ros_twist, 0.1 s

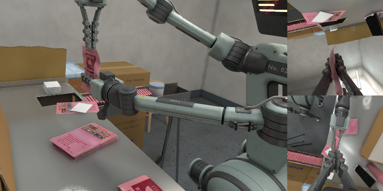R 613 -370 1019, 0 0 -100, 100 3 0, 2. L 616 -395 904, 7 -100 -1, 100 7 0, 2. Camera 891 308 1121, -56 -76 -34, -82 56 9

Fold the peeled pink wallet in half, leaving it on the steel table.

right_twist: {linear: {x: 0.000, y: 0.000, z: 0.000}, angular: {x: 0.00, y: 0.00, z: 0.00}}
right_gripper: {position: 0.000}
left_twist: {linear: {x: 0.000, y: 0.000, z: 0.000}, angular: {x: 0.00, y: 0.00, z: 0.00}}
left_gripper: {position: 0.036}
